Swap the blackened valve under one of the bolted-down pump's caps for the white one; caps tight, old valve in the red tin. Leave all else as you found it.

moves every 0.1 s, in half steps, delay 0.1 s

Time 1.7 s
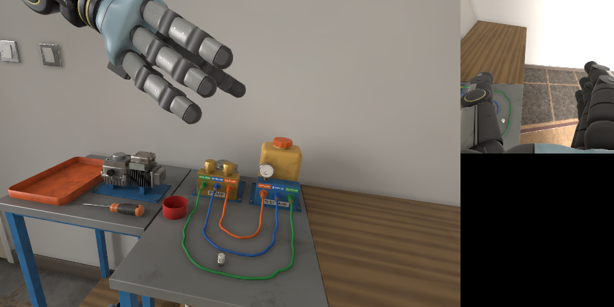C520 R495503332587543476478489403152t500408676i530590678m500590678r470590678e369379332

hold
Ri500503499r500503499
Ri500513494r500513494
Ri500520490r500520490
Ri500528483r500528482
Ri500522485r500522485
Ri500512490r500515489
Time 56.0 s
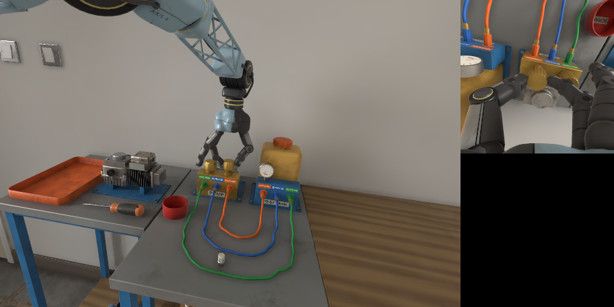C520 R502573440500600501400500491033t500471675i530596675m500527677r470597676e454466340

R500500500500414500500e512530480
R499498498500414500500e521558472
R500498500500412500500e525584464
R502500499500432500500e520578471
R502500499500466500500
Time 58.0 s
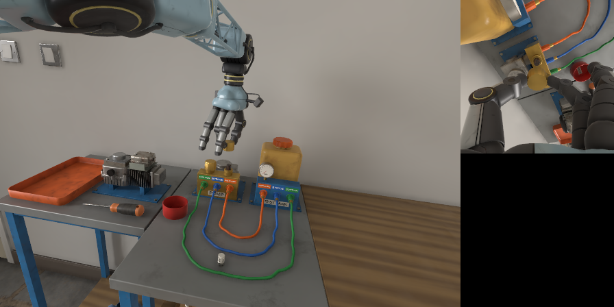C520 R500556440500600500439500420033t500471675i530595676m500527677r470597676e458474332

R481502469500556500500e495450471
R474502462501570502500e486420473
R469502455501578502500
R470502453501580504500
R470506453502580509500
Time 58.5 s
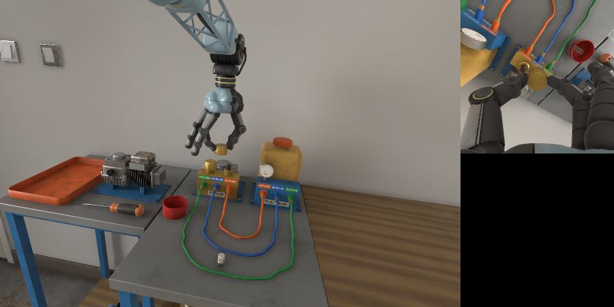C520 R493557430499600501404500472033t500471675i530595676m500527677r470597676e456458323

R467506450502584512500e497470451
R465504446501586514500e496472444
R462504443501588517500e493470444
R461506439499592521500e490466443
R460508437498596522500e488466443
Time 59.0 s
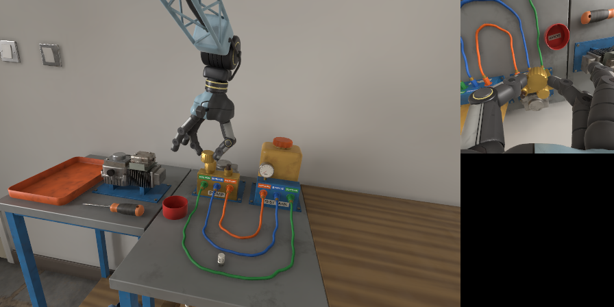C520 R483559416489599506414487550033t500471675i530595676m500527677r470597676e453449309

R460506437493596523500e484462449
R460506437490596523500e480460457
R462504443488594520500e477452465
R463506445485594517500e471448477
R465506446481592515500e467442491
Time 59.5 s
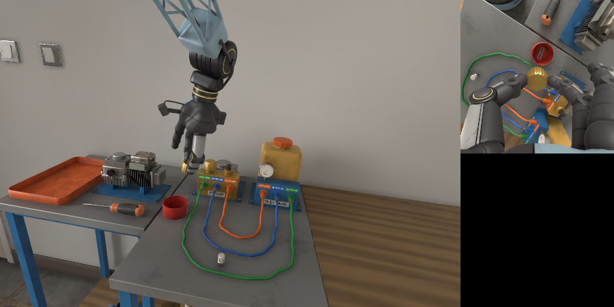C520 R473561402480597512479484596033t500471675i530595676m500527677r470597676e449439299

R464508449480592513500e463440502
R465512451479592509500e460436514
R465520454478592505500e457438527
R468530457478590502500
R470542463480584498500
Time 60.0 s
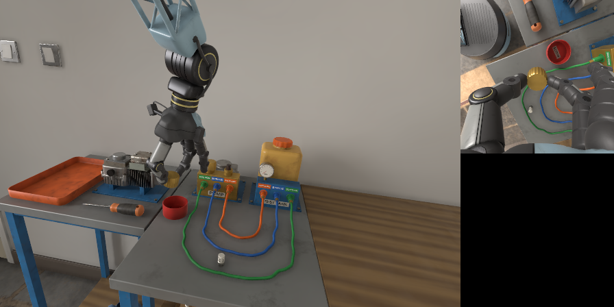C520 R464565388482598511560502580033t500471675i530595676m500527677r470597676e439423301

R477558472482570494500
R482568481484558490500
R488578489487544487500
R493586495489530486500e500520592
R496590501492518486500e512538582
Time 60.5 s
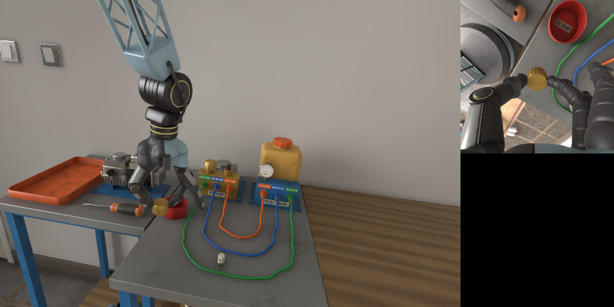C520 R460585382495600503595504532033t500471675i530595676m500527677r470597676e433418325

R497586503494510489500e516544571
R498570501e514540558
R498548501e509530539
R498528501e506520523
R500512500499500498500e503508510
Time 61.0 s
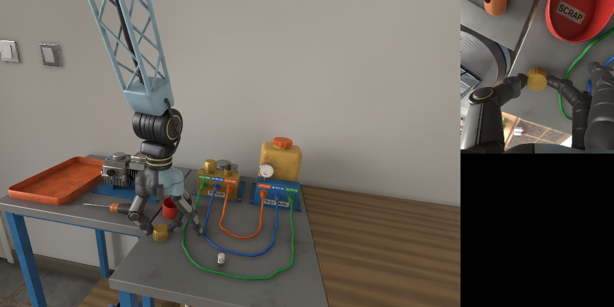C520 R460601382499600501596501528033t500471675i530595676m500527677r470597676e436427337

hold
hold
R500500500
hold
hold
hold
R500500500
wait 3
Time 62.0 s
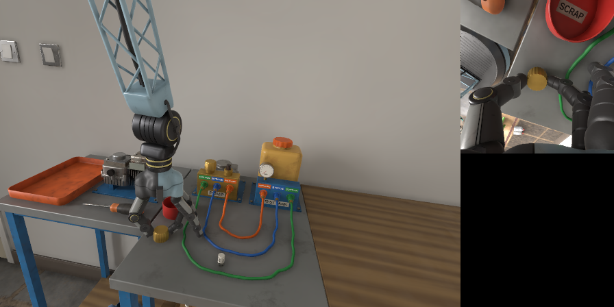C520 R460601382500600500596500528033t500471675i530595676m500527677r470597676e437428338

hold
R500502500500502500500t500514496m500478493
R500504503t500501500m500498500
R500504503500502500500t500499500m500501500
R500504500500504500500
Rt500499500
R500498500500504500500m500500499
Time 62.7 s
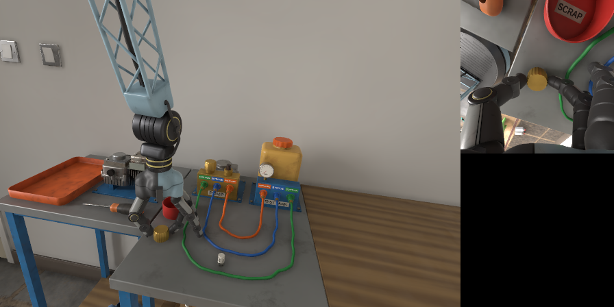C520 R460602382500600500597500525037t500469675i530595676m500529678r470597676e437428339

R500484500t500497500m500502500
R501466502500504500500
R505442506503508497500m500502500
R510424515507518497500i500515492r500513492
R521420532517534492500t500499500i500520489m500502500r500517490
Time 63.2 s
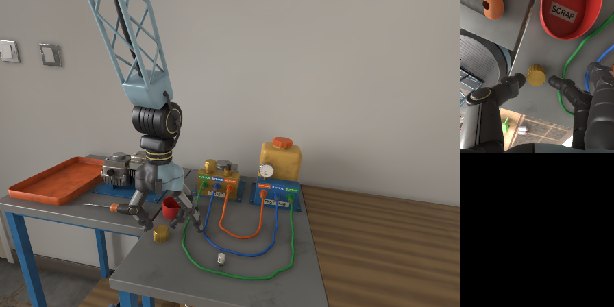C520 R461593383501600502598498520042t500466676i530595676m500531677r470597676e431419335

R535426546524548491500t500499500i500520488m500501501r500516490
R540430555529554492500i500515489m500501501r500516489
R541432557532556492500i500511491r500512491
R543434560532556492500
R544442565531554493500i500505496r500504496
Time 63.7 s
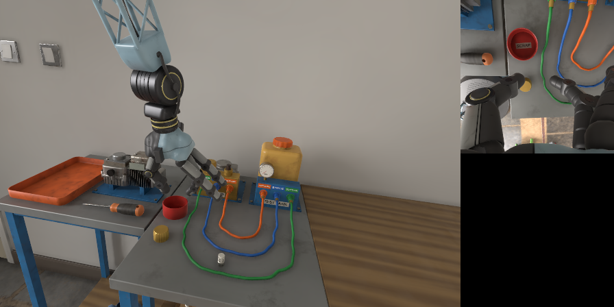C520 R469575395513597520597492478044t500465676i530620661m500533678r470620661e423410333

R543458563527548491500r500502498
R540472560521542491500r500503497
R535484556517536492500r500505496
R531494552512530490500
R530500547510526490500r500503497
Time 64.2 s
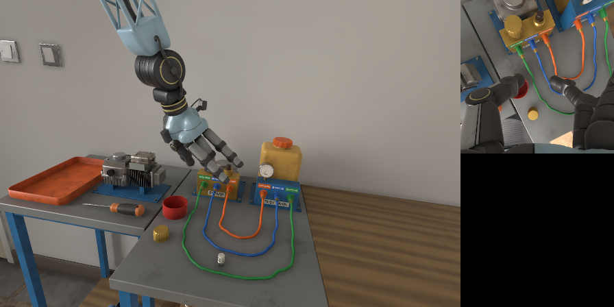C520 R481565412530590531578495438044t500465676i530625657m500533678r470622659e414406344

R528502547507524489500
R530502547508524488500
R533504550510526487500
R535506554510528487500
R535510556510528487500e449544600
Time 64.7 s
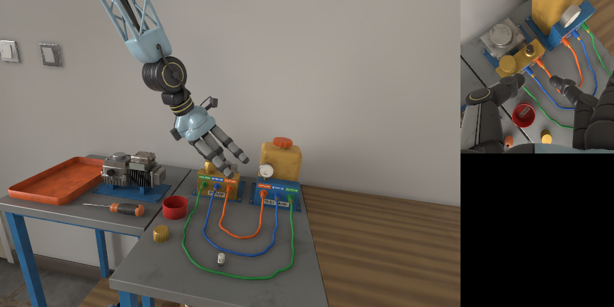C520 R491565426547583530559496419044t500465676i530625657m500533678r470625656e402413371

R534516555509530485500e446554602
R532520549509530485500
R525522544506526485500
R518522535504522486500
R509514518
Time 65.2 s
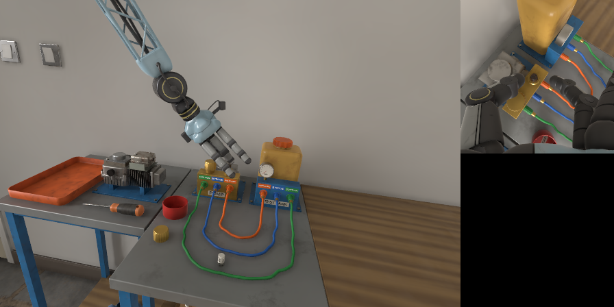C520 R500569438562575523537498407044t500465676i530625657m500533678r470625656e390428395

R502506506501504494500
hold
R499504498
hold
hold
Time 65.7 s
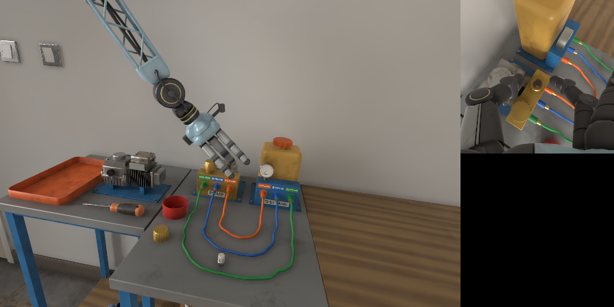C520 R500570440565573521533497406044t500465676i530625657m500533678r470625656e387430398

hold
hold
hold
R500510497498502501500t500501500m500498500
R500520497t500504500m500495500
R500526497m500495500
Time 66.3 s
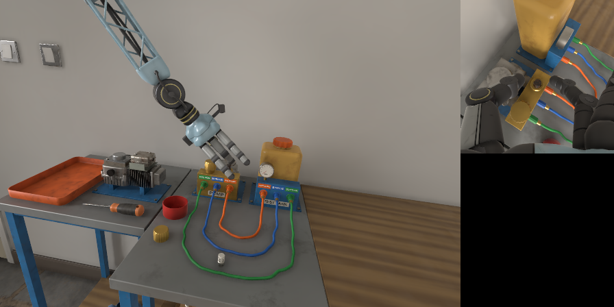C520 R501570439565573520533497406044t500465676i530625657m500533678r470625656e387431399

R500522497t500504500m500495500
R500518497t500504500m500495500
R500516500t500504500
Rt500505499i500499501m500491498r500498502
Rt500500501i500500499m500499500r500500501
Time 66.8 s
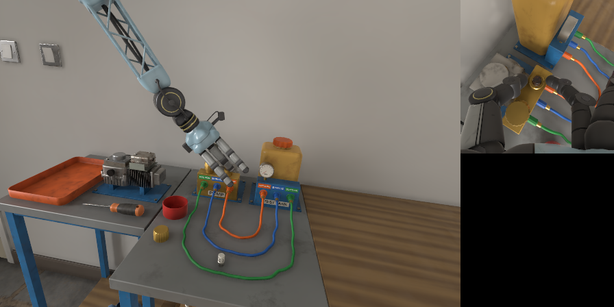C520 R501577439565573520532497405030t500471676i530625657m500525678r470625656e390435400

Rt500501500i500499500m500497499
R500500500i500501499m500503501
Rt500501500
Ri500503497
Ri500504496
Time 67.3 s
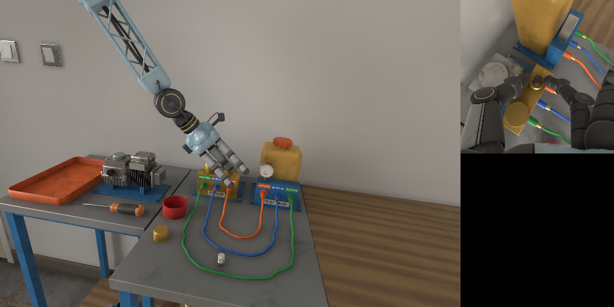C520 R501577439565573520532497405027t500473676i530622660m500523678r470624658e390435400

R500498500m500501500
hold
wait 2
Rt500503500i500504497m500496500
Rt500507500m500493500
Rt500510500m500495500
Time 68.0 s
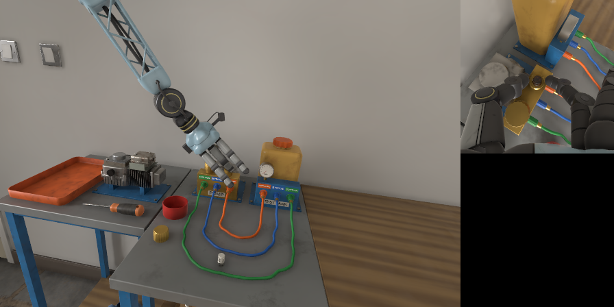C520 R501577439565573520532497405027t500473676i530622660m500524678r470623658e390435400

Rt500505500m500495500
Rt500505500m500495500
Rt500502499m500495498r500501499
Rt500511495i500495504m500482492r500498501
Rt500520491i500493506m500470485r500495504
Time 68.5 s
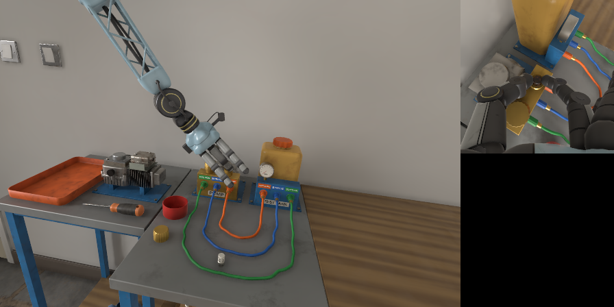C520 R501577439565573520532497405012t500481676i530624657m500517678r470623658e390435400

R500492500t500522489i500493506m500467482r500492506
R498478501t500522490i500492506m500465481r500493505
R497464500t500522490i500492506r500495503
R495452497i500492506m500464481r500499501
R476454483500496500500i500492505r500501499
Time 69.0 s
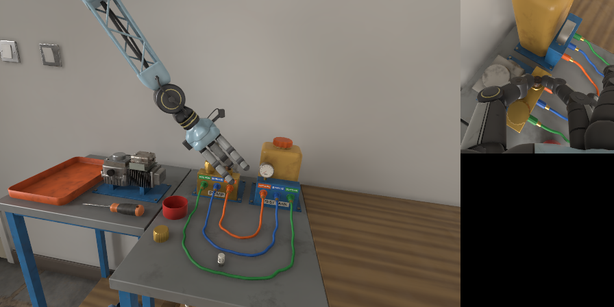C520 R501573439565573520532497405009t500484674i530614665m500516677r470607671e388432399

R445472460498490501500i500492505m500465481
R421490440497486503500i500492505
R413498434498484504500t500521490i500492504r500503498
R410502436500484503500e516442433
R412504435500484503500i500496502m500466482e512450442
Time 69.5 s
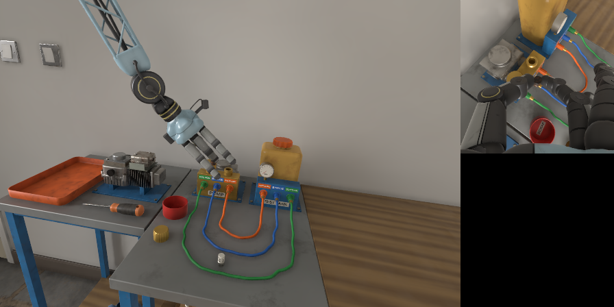C520 R483566427562574525542496409009t500483675i530601674m500515677r470603673e388414383

R413516437498484504500i500496502e515466452
R420536442498486504500e525488467
R437560453500488503500e538518493
R461582470e548548521
R482582487500496503500e546560532
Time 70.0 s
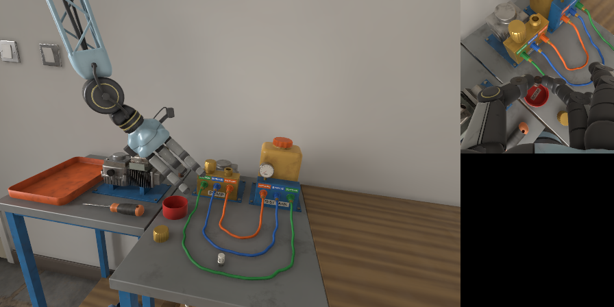C520 R463575412557575532553496415009t500484675i530596676m500515677r470604673e395414379

R493566495
R499538498
R499516498
hold
hold
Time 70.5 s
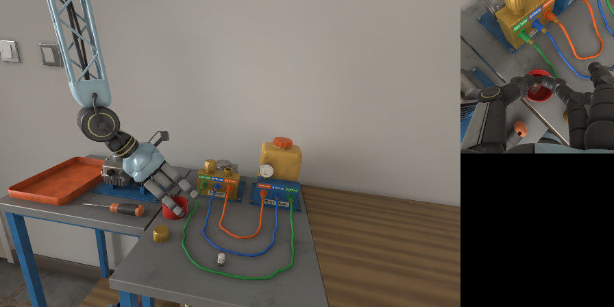C520 R462587412556576533554496416009t500484675i530596676m500515677r470604673e400422383

hold
R500510497
R501520492
R501530492
R501534494
R499532496
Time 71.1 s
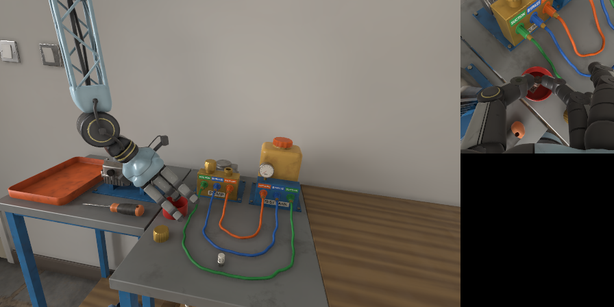C520 R462591410556576533554496416009t500484675i530596676m500515677r470604673e403425384

R502524499
R500512500
hold
hold
hold
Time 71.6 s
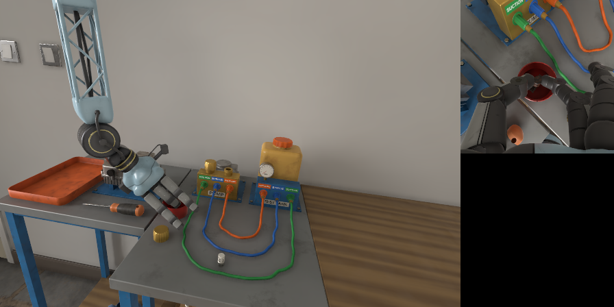C520 R462596410556576533554496416009t500484675i530596676m500515677r470604673e406430386

R502500499500502500500t500516493i500499500m500474487r500503498
Rt500505498m500491497r500501499
R500500500500504500500t500499500i500501500m500500501r500501500
Ri500501500m500501500
R498498501500504500500t500499500r500502499
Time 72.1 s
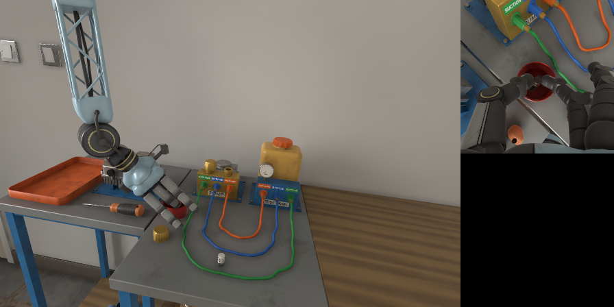C520 R462596410557576532552496415012t500482675i530596676m500517678r470603673e405430386

Rm500500499
R500500500500504500500t500497500i500502499m500502499r500501500
R500498500t500494500i500510494m500505499r500507495
R500482500500502500500t500493501i500517490m500506500r500509494
R503462497500502500500t500495501i500516490m500504501r500515489
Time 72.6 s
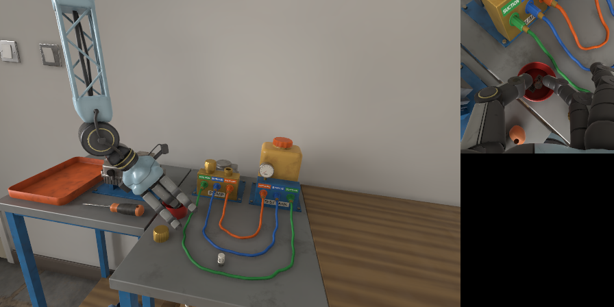C520 R462595410558576530550496413022t500477675i530604671m500522677r470607671e403428387

R513448482500506500500i500516489e478456476
R528446462500508500500i500513490r500507494
R546462440500510500500i500510492r500505495
R563484421500510500500r500506495
R568496415500510500500
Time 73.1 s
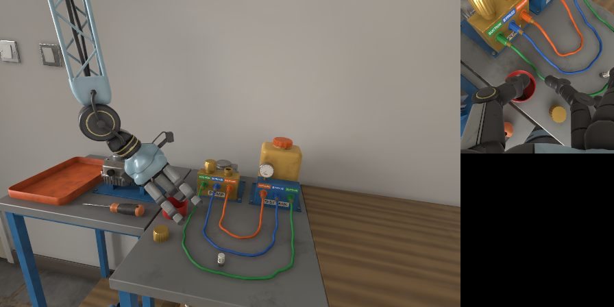C520 R469585400560576526544496410026t500475676i530622659m500524678r470620661e402420379

R568498415502512499500i500502499e547502457
R565496415500512497500r500501499
R565498415499512498500
R565498415500512500500
R563502416502512499500
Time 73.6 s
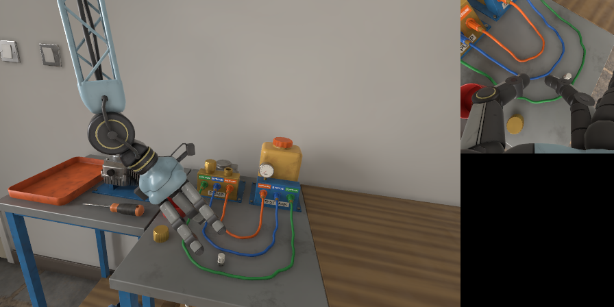C520 R488584375563575520534496406026t500475676i530625657m500524678r470625657e417420364

R558516422500510497500
R551530436499508498500
R531540459e538538493
R512536483
R500524497502502499500
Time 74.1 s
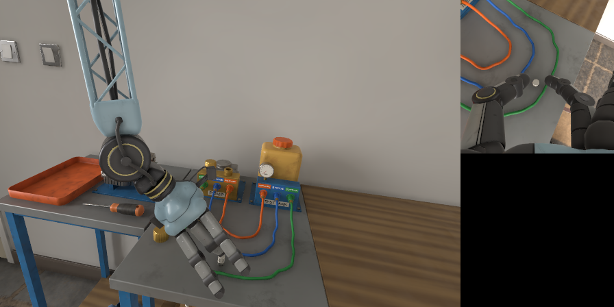C520 R499591361564575516528496404026t500475676i530625657m500524678r470625657e427426357

hold
hold
hold
hold
hold
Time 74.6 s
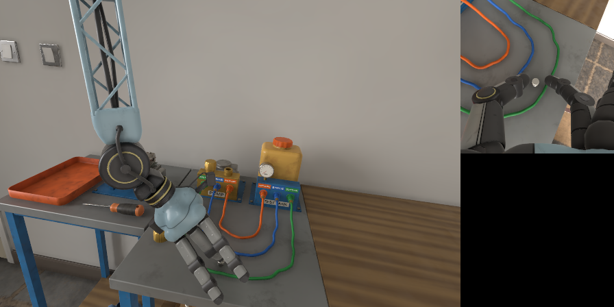C520 R499592361565574516527497404026t500475676i530625657m500524678r470625657e429429357

R500512500t500499500m500501500
R501524502
R503532503
R503532503499498498500t500499500
R501528502
R500520500
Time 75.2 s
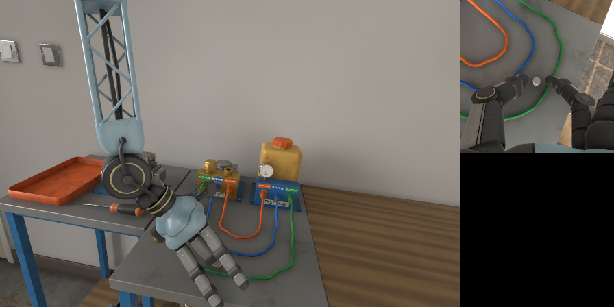C520 R499599362565574516528496404028t500474676i530625657m500525678r470625657e432436360

R499510498
R500502500
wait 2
Rt500502500m500498500
Rt500505500m500494500
Rt500509500
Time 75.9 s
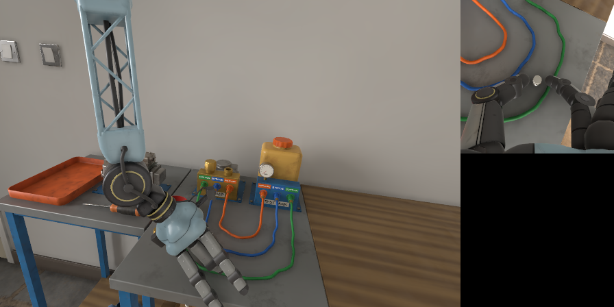C520 R499601362565574516528496404028t500474676i530625657m500525678r470625657e433437360

Rt500505500m500494500
Rt500505500m500494500
Rt500502499m500496498
Rt500511496i500496503m500484493r500496504
Rt500519492i500493506m500472486r500493506
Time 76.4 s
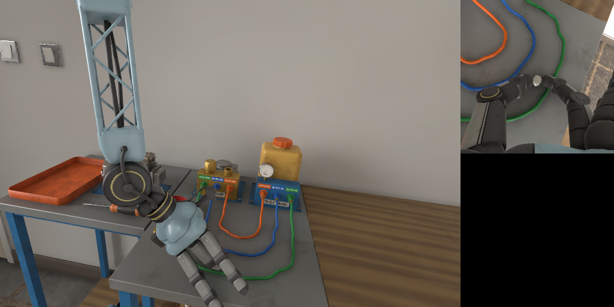C520 R499601362565574516528496404013t500481676i530625657m500517678r470625657e433437360

R500496500t500524489i500493506m500466482r500493506
R500482500i500492506m500466482r500492506
R498464501i500492506r500492506
R499438511i500492506m500467483r500492506e462446500
R497422525499502498500t500521490i500492505m500468484r500492505e443436510
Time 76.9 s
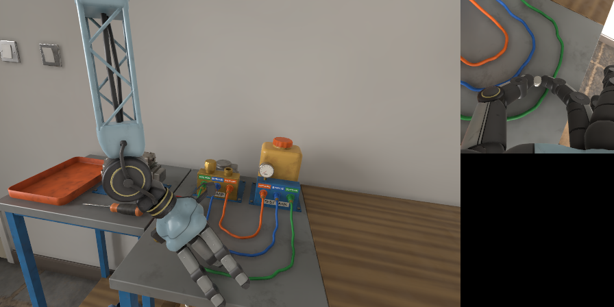C520 R499596362565574516528496404008t500483675i530613666m500515677r470614666e429430359

R496422552496502495500i500492505m500469484r500492505e430444534
R493434575495502491500i500492505r500492505e424460556
R493446590494502489500t500520491i500492505m500470485r500492505e433472554
R492452596494502489500e443478541
R492456596495502491500e440484546
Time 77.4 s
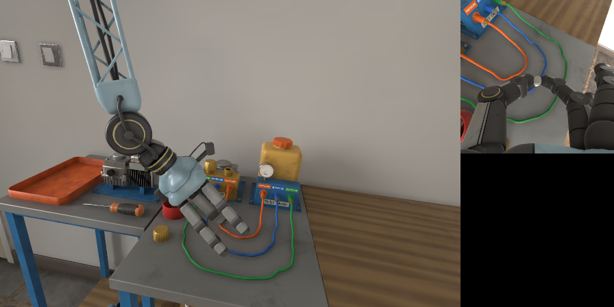C520 R498579376569571513527492404008t500483675i530603673m500515677r470603673e415420367

R492456599498502494500
R492458599
R492458596501500502500t500519491m500471485
R494462597502498506500r500500499
R493468600503496507500m500471486
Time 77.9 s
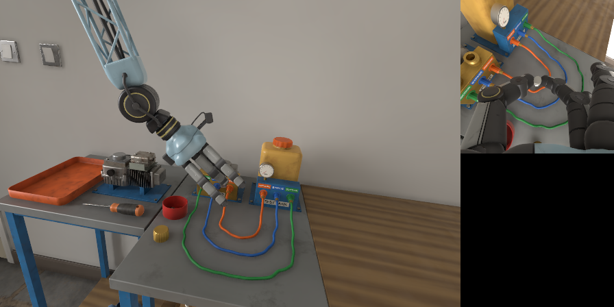C520 R497567404571569512526490404009t500483675i530599675m500515677r470599675e395416381

R493480603505496509500r500499500
R493492600506496511500r500496502
R494504597
R495516586504498505500
R493526562
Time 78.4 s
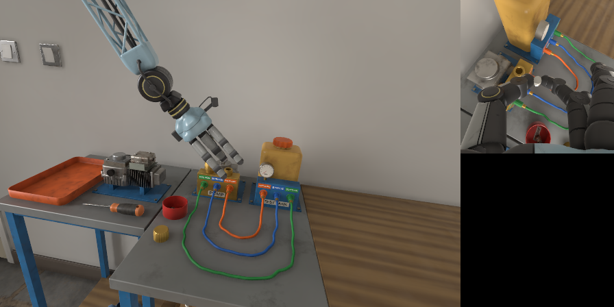C520 R495564431565574517529496404009t500483675i530599675m500515677r470596676e385423394

R499528527
R499520506
hold
R502500499500500500500
hold
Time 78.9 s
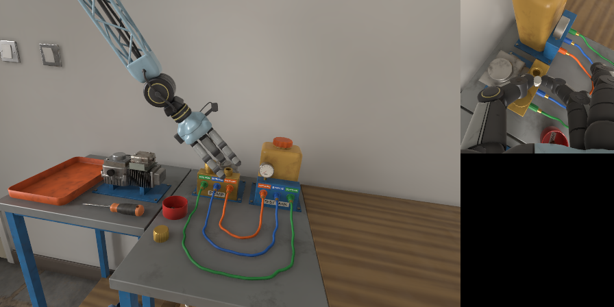C520 R494569437565574517529497404009t500483675i530599675m500515677r470595676e385427397

hold
hold
R504500502
R508502504
R511504504
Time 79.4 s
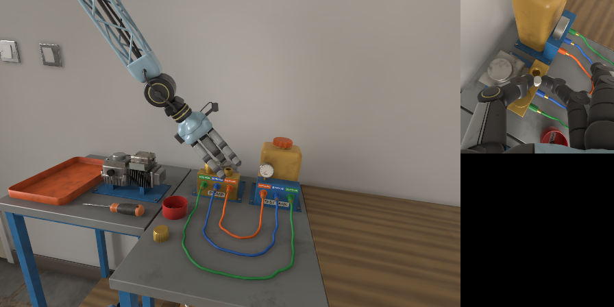C520 R495569437565574517529497404009t500483675i530599675m500515677r470595676e385427397

R511504501
R510504502
R510502502
R511502504
R511502504
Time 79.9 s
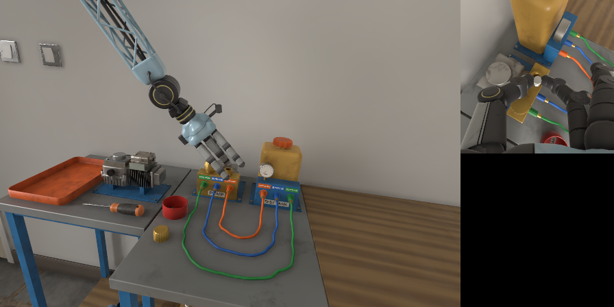C520 R498570438564574517529497404009t500483675i530599675m500515677r470595676e386429398

R508504504
R508504504
R508506504
R507508502
R504510502
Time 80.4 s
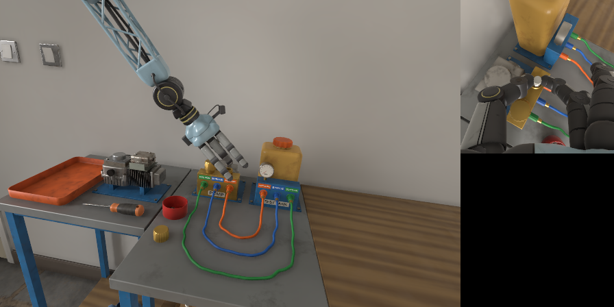C520 R500571439565574517529497404009t500483675i530599675m500515677r470595676e388431399

R503508500
R502510499
R502510499
R500512500
R500512500
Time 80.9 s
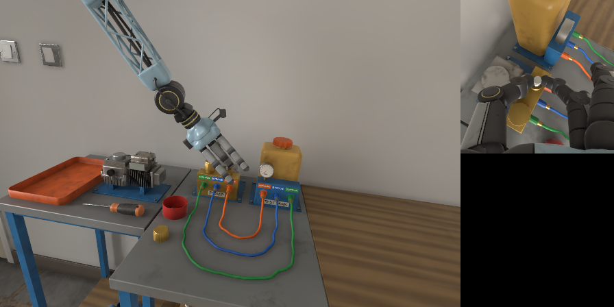C520 R501574439565574517529497404009t500483675i530599675m500515677r470595676e390433399

R497512500
R499510498
R500506500
R500504500
hold
